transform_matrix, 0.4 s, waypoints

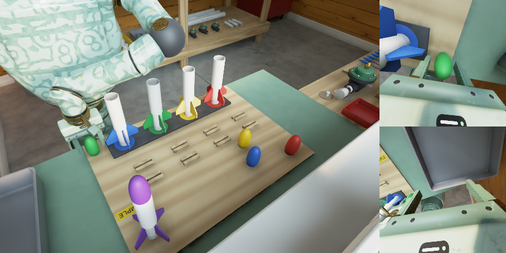R 478 -254 249, 0 0 -100, 0 -100 0, 110. L 351 -10 49, 0 0 -100, 15 -99 0, 57. Base. Camera 910 68 620, -63 30 -71, 43 90 1
right matrix: 1.000 0.001 -0.002 0.478 0.001 -1.000 -0.001 -0.254 -0.002 0.001 -1.000 0.249; gripper: 0.110
left matrix: 0.989 0.150 -0.005 0.351 0.150 -0.989 0.001 -0.010 -0.004 -0.002 -1.000 0.049; gripper: 0.057
base: 0.000 0.000 0.000

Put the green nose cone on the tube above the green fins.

right matrix: 1.000 0.001 -0.002 0.478 0.001 -1.000 -0.002 -0.254 -0.002 0.002 -1.000 0.249
left matrix: 0.990 0.142 -0.005 0.351 0.142 -0.990 0.000 -0.010 -0.005 -0.001 -1.000 0.046; gripper: 0.017
